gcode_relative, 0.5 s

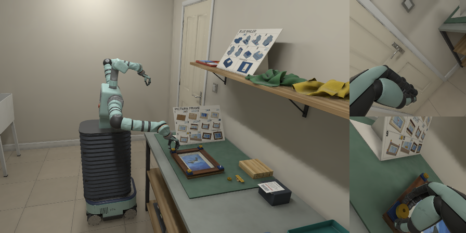R 410 -573 898, -1 0 -100, 98 18 -1, 27, tips 12 19 105, 20 59 105, 5 59 105. L 410 361 1156, 1 0 -100, -100 3 -1, 0, tips 12 -36 104, 20 -41 105, 6 -43 105. Base. Camera -50 -1943 1635, 30 90 -33, 95 -30 5

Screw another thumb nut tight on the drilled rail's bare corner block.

T1 G91 G1 X0.5 Y0.5 Z-0.7 A0.1 B-0.6 C56.6 S26.5
T2 G91 G1 X0.3 Y-0.4 Z0.0
